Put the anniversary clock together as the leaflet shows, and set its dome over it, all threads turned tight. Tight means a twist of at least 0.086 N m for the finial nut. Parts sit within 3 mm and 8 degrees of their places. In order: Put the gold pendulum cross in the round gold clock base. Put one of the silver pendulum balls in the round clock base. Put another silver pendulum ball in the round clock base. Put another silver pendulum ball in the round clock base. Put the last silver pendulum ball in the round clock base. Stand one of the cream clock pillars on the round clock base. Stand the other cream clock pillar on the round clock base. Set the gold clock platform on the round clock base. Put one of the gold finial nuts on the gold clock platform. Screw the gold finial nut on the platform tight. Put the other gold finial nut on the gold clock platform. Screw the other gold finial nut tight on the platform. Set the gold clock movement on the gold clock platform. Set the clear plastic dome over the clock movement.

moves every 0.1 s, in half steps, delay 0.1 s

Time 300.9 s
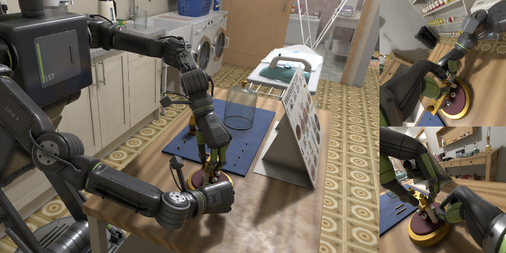C529 R529640420510554583598479502000t518538624i516557626m506544575r490540566l479539559e432603398 L520623421499600501436499577019t515470624i524437625m507435625r490457556l478458551e494572516

L497500499498398501500t501500500e482496434
L498500501500396500500i500501500m499504499
Rt480488501 L498498501500404500500t500499500
Rt480489501 L496498500500422500500m499506498
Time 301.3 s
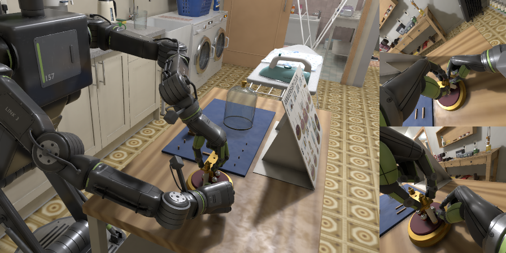C529 R529640420510554584598479502000t518537624i516557626m506544575r490540566l479539559e432602399 L520623421499600500401499513020t516470624i524437625m507433626r490457556l478458551e491572504

L495500503501458502500
L494500506501486502500m499510497
Rt479490499 L494500506m499511496
Lm499512496e499494494
